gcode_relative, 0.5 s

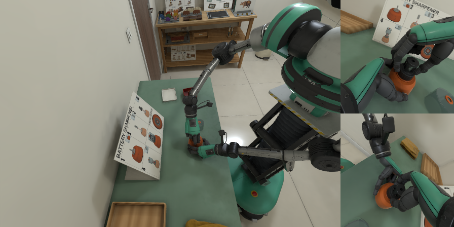R 428 -185 77, -1 0 -100, 32 95 0, 36, tips 16 23 124, 24 75 126, 6 73 125, -10 41 58, -21 40 53. L 428 -174 23, 8 -82 -57, -100 -10 0, 79, tips 15 2 124, 24 -91 126, 6 -93 126, -10 -43 56, -22 -41 51. Base. Camera 666 230 860, -17 -63 -76, -92 37 -10

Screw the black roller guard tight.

T1 G91 G1 X-2.9 Y0.4 Z-0.3 A0.0 B0.2 C-43.2 S21.4
T1 M100 (ring) -0.9 1.1 -1.5
T1 M100 (little) -0.4 0.9 -1.9
T2 G91 G1 X0.0 Y0.0 Z0.0 A0.0 B0.0 C0.0 S64.6
